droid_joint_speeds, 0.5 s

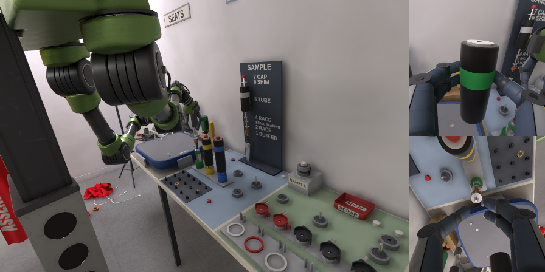R joints -48 55 52 -36 -88 -118, 599 251 252, 0 0 -100, -94 33 0, 20, tips 0 -19 146, 12 18 147, -12 18 147. L joints 44 15 92 95 -105 18, 605 401 319, 93 -38 0, -38 -93 0, 41, tips 0 29 145, 12 -29 146, -12 -29 146. Torso joints 643. Base. Camera -128 -654 624, 62 71 -34, 72 -69 -12

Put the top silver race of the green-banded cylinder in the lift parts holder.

[0.00, -0.04, -0.11, 0.00, 0.12, 0.09, 0.84, 0.000, 0.000, 0.000, 0.000, 0.000, 0.000, 0.000, 0.000, 0.000, 0.00, 0.00, 0.00, 0.00, 0.00, 0.00, 0.79, 0.000, 0.000, 0.000, 0.000, 0.000, 0.000, 0.000, 0.000, 0.000, 0.000, 0.000, 0.000, 0.000]
